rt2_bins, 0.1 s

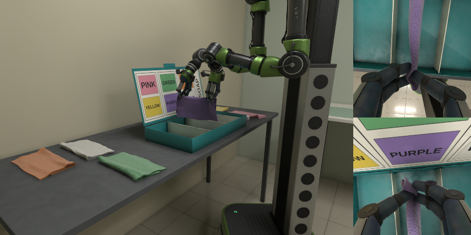R 488 -128 209, 26 -21 -94, -60 -80 2, 0, tips 0 -6 141, 12 8 144, -12 9 144. L 332 -12 209, 13 -9 -99, -60 -80 -1, 0, tips 0 7 142, 12 -8 145, -12 -8 145. Base. Camera 470 1187 399, 4 -97 -23, -100 -4 0

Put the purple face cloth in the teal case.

0 131 132 123 128 128 127 255 128 128 128 128 128 128 128 128 128 131 132 123 128 128 128 255 128 128 128 128 128 128 128 128 128 128 128 128
